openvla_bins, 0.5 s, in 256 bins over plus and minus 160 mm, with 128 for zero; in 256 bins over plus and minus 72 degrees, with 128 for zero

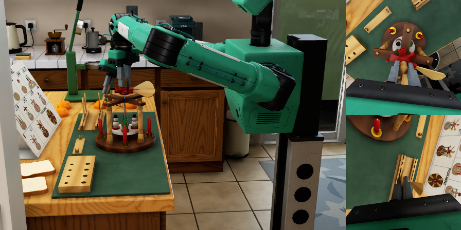R -270 -97 1883, -30 95 -3, -79 -26 -56, 2. L -173 -115 1660, -1 96 29, 64 -21 73, 20. Base. Camera 632, 1 -95 -30

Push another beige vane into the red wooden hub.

158 112 95 100 66 152 1 128 128 128 128 128 128 22 128 128 128
